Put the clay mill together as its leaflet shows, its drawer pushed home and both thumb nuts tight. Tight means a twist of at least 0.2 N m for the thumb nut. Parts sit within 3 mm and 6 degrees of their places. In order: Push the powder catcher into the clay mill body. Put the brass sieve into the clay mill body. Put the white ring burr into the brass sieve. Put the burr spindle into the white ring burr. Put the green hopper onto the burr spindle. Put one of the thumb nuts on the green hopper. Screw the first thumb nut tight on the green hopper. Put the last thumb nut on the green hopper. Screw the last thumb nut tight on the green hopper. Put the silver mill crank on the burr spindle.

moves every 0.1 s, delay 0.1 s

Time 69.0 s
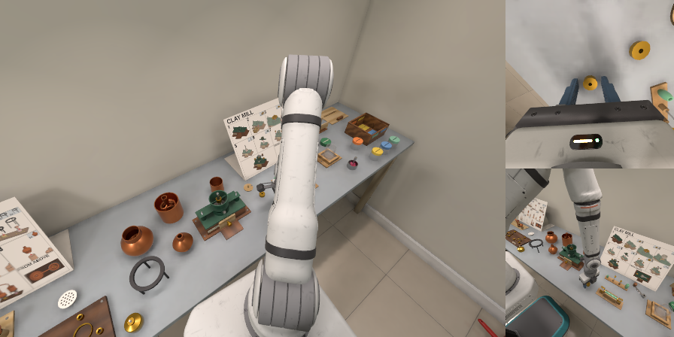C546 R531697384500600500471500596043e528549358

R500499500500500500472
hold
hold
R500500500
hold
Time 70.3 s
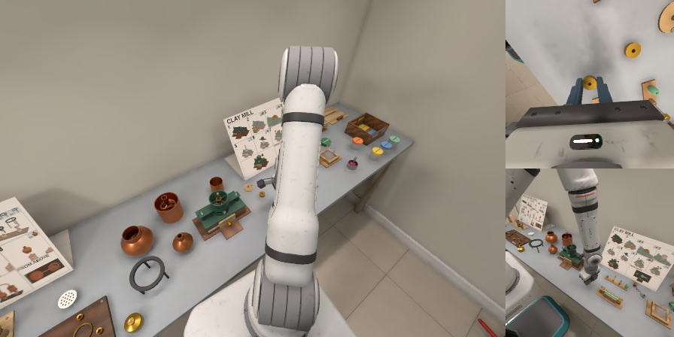C546 R531685384500600500460500591025e526538347

R472457500500467500500
R460467500500467500500
R453476501500469500500
R449483501500471500500
R447486501500472500500
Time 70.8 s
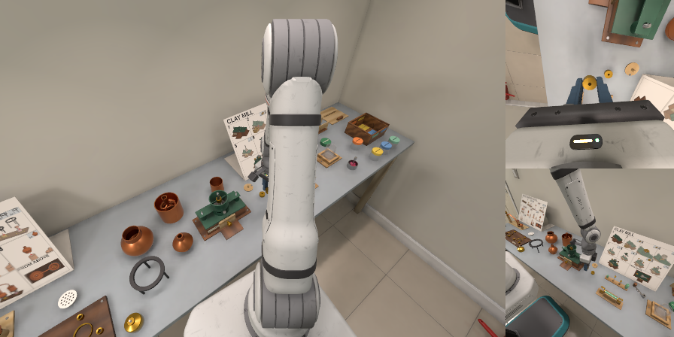C546 R516668384500600501420500560025e517530336

R447487501500472500500
R449489500500472500500
R458498500500473501500
R469509500500475501500
R484516501499482501500
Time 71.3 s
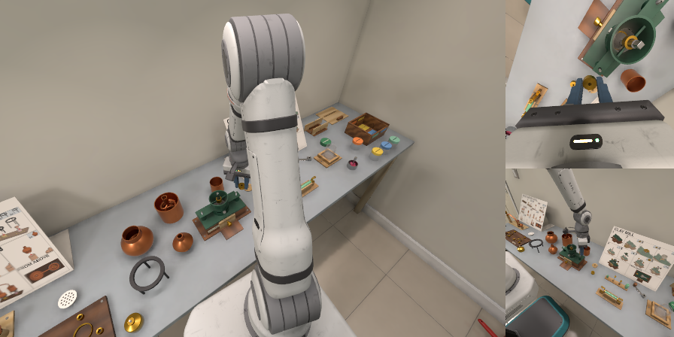C546 R489663384501600501401501510025e504529333

R494516501500489500500
R499510500500495500500
hold
hold
hold
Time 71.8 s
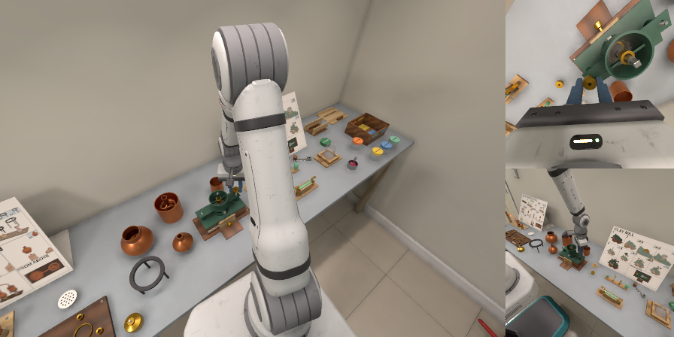C546 R486668384501600500400501496025e502532336

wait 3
R500501500
R500503500
R500505500
R500505499501499500500
R500505499
R500505500
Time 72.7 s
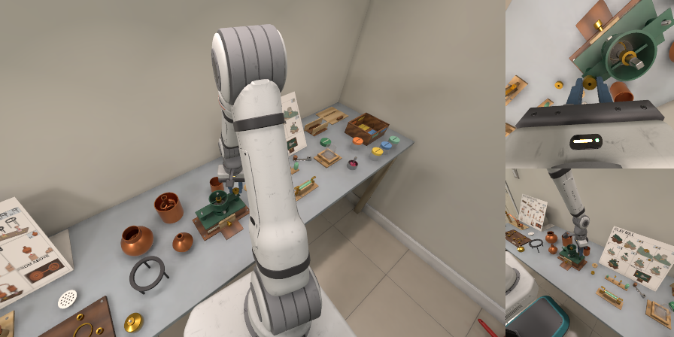C546 R486670384500600501400501495025e501533337

R500506500
R500507499
R500504499
hold
hold
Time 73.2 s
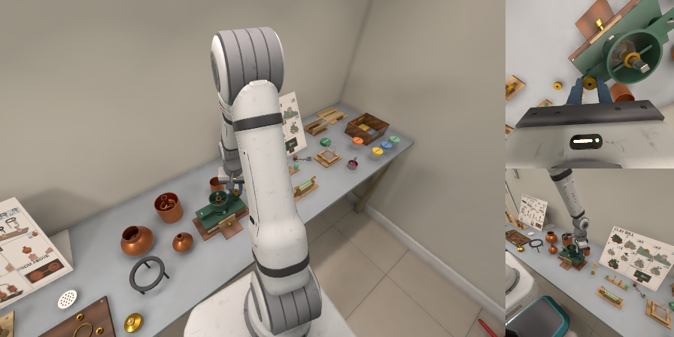C546 R486672384500600501400501495025e501534339

R500500500
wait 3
R500501499500523501500
R500502499500546501500
R500502498499558501500
R500502498499559501500
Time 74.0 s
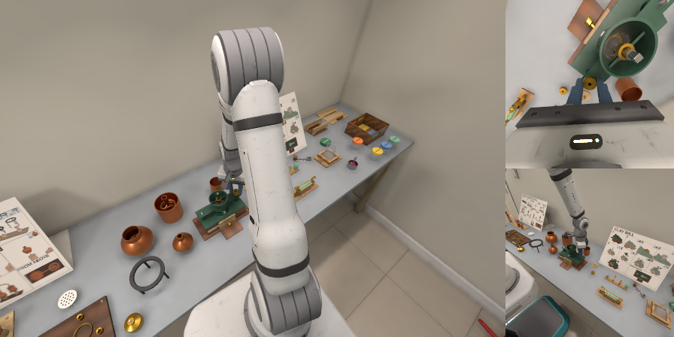C546 R486672384501600501406500534025e501534339

R500502499500559501500
R500502499500559501500
R500502499500559502500
R500502499500559502500
R500502499500559501500
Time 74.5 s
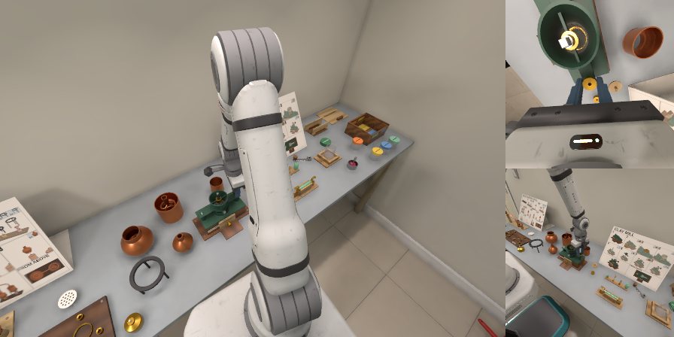C546 R486672384500600501481499598026e501534339

R500502499500559501500
R500502499500559501500
R500502499500559501500
R500502499500559501500
R500502499500559501500
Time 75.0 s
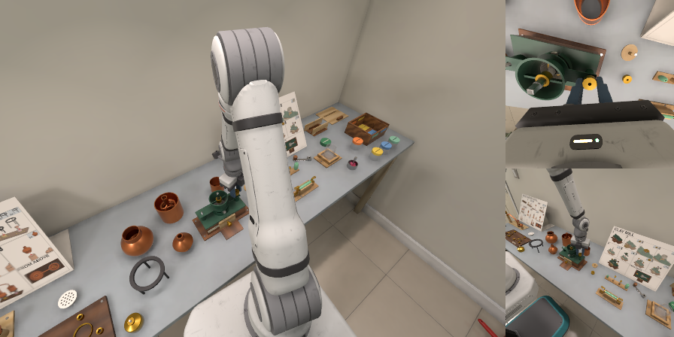C546 R487672384501600501574499567025e501534339

R500502499500559501500
R500502499500559501500
R500502499500559501500
R500502499500559501500
R500502499500559501500
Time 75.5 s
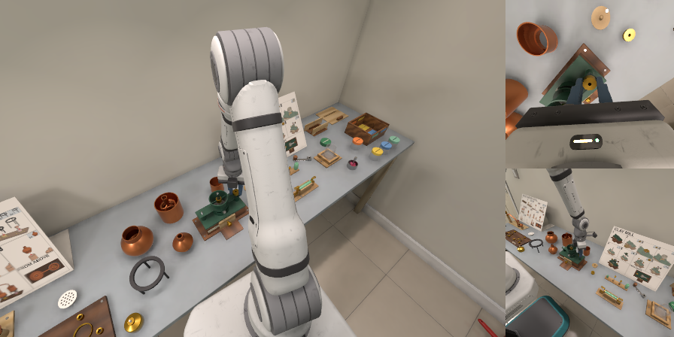C546 R486673384501600501596499472025e501534339

R501502499500560502500
R501502499500560502500
R501502499500559501500
R501502499500559501500
R501502499500559501500
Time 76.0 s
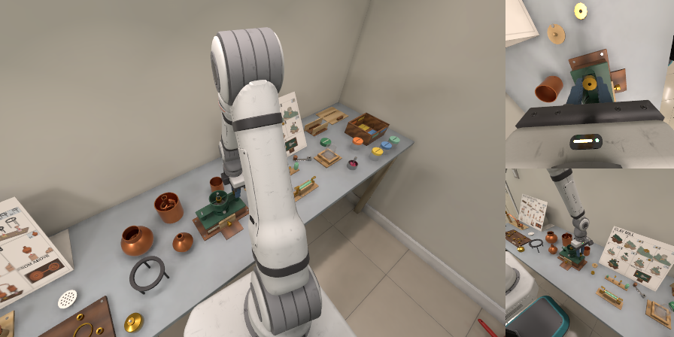C546 R486673384501600501535500406025e501534339

R501502499500559501500
R501502499500559501500
R501502499500559501500
R501502499500556501510
R501502499500538500509
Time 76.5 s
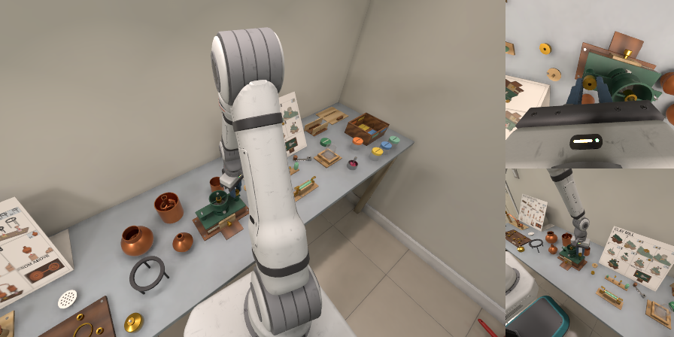C546 R486673384500600501431501428025e501534339

R501502499500513500500
R500502499500481500500
R500500499500457500500
R500500499500444499500
R500500500500441499500
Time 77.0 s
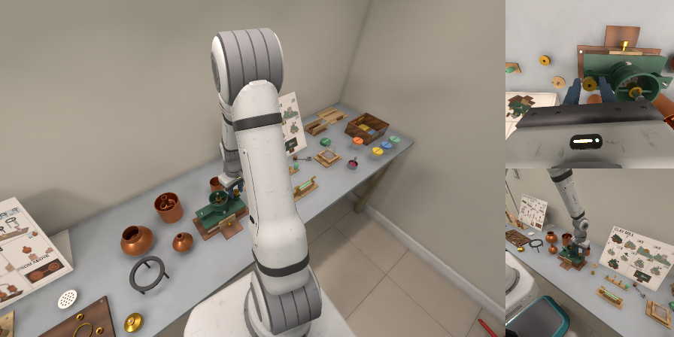C546 R487673384500600501443501418034e501534339

R500500500500441499500
R500499500500441499500
R500499500500441499500
R500500500499441499500
R500500500499441499500
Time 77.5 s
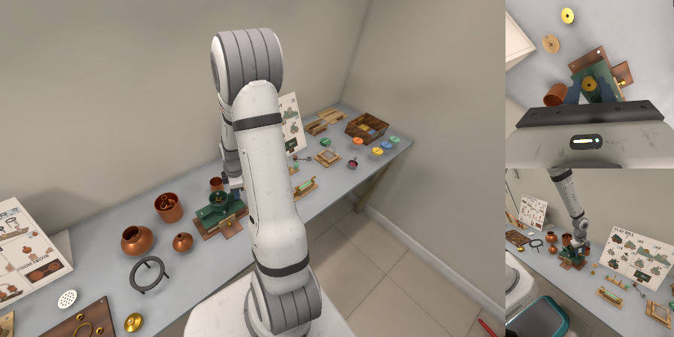C546 R486673384501600501542501409034e501534340

R500500500500441500500
R500499500500441500500
R501500500500442499500
R500500500500441499500
R500500500500441499500
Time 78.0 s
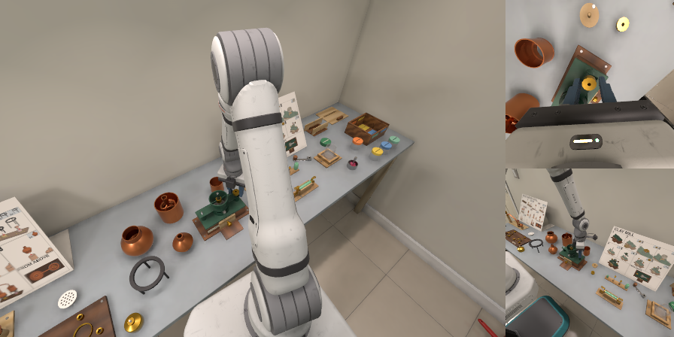C546 R487673384501600501599499490034e501534339

R500499500500441499500
R500500500500441499500
R500500500500441500500
R500500500500441500500
R501499500500441499500
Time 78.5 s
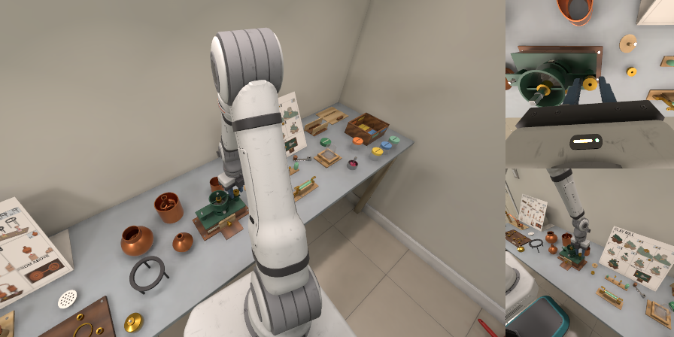C546 R487673384500600501559499581034e501534339

R500500500500441499500
R500500500500441499500
R500500500500441499500
R500499500500441499500
R500499500500441499500
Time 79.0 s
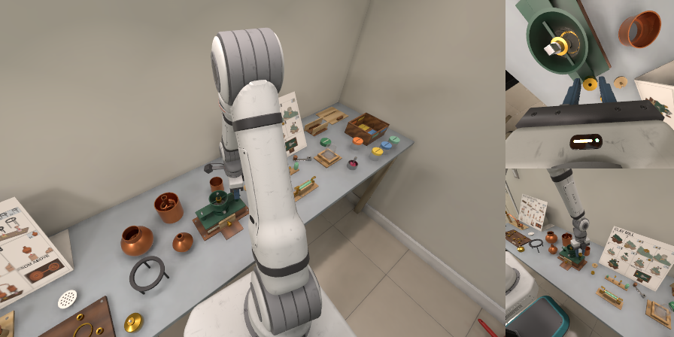C546 R487673384500600501470499595034e501534339

R500500500500442500500
R500500500500442500485
R500500500500441500500
R500500500500444499500
R500500499500464499500
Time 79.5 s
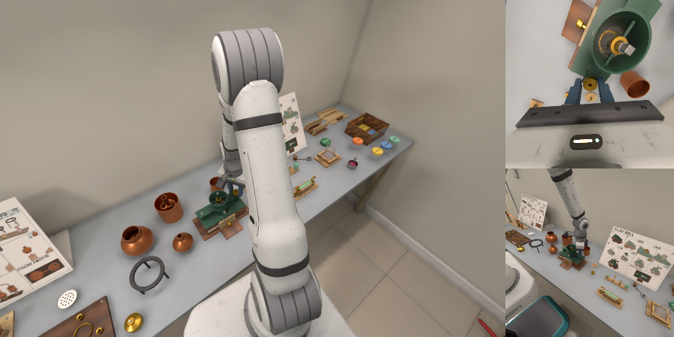C546 R486673384500600501401500513027e501534339

R500500499500486500500
hold
R500500499500500500492
hold
hold
R500500499500523500500
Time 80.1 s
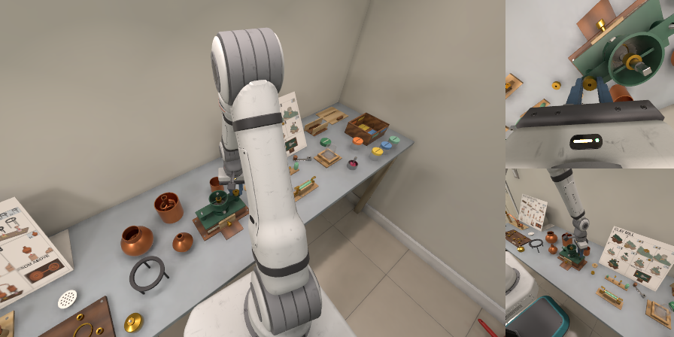C546 R486673384500600501400500491026e501534339

R500500499500546501500
R500500499500559501500
R500500499500560501500
R500500499500560501500
R500500499500559501500
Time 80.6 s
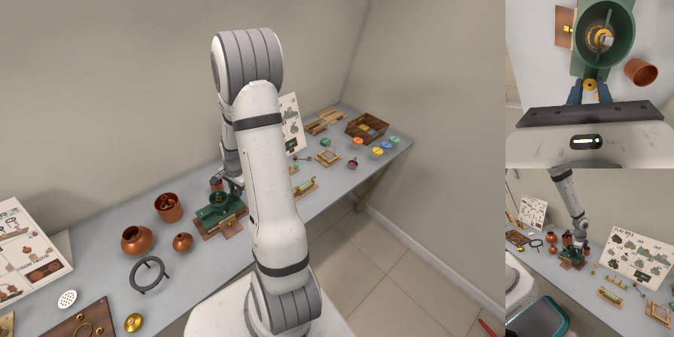C546 R486673384500600501433500574026e501534339

R500500499500559501500
R500500499500560501500
R501500499500560501500
R501500499500559501500
R501500499500559501500
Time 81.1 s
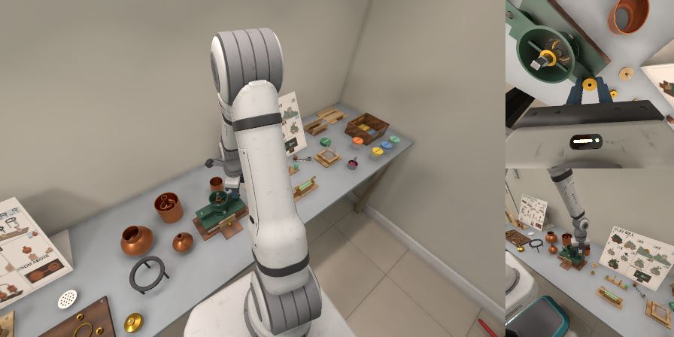C546 R487673384501600501529499596026e501534339

R501500499500560501500
R501500499500560501500
R501500499500560501500
R500500499500559500500
R500500499499559501500
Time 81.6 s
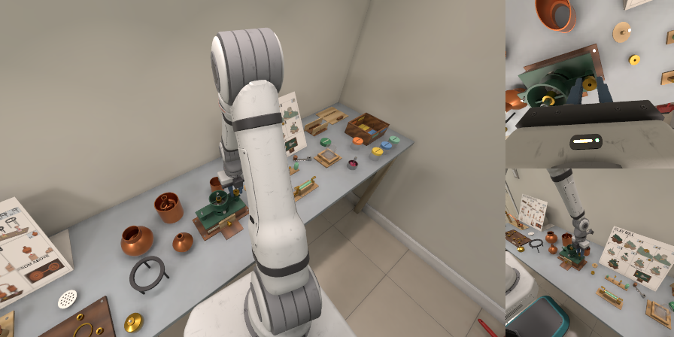C546 R486673384501600501597499523026e501534339

R500500499500559501500
R500500499500560501500
R500500499500559501500
R500500499500559501500
R500500499500559501500
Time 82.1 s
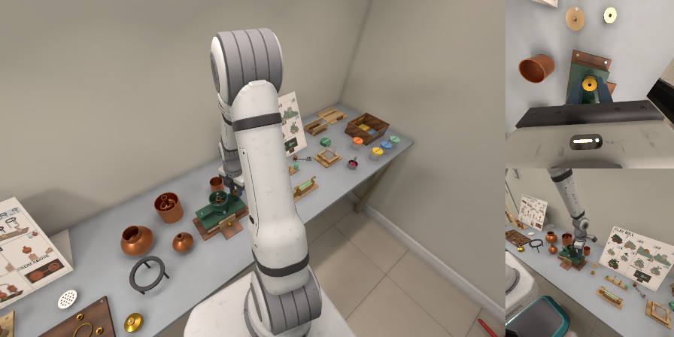C546 R486673384501600501570500428026e501534339

R500500499500560502500
R500500499500560502500
R500500499500559501500
R500500499500559500500
R500500499500559501500
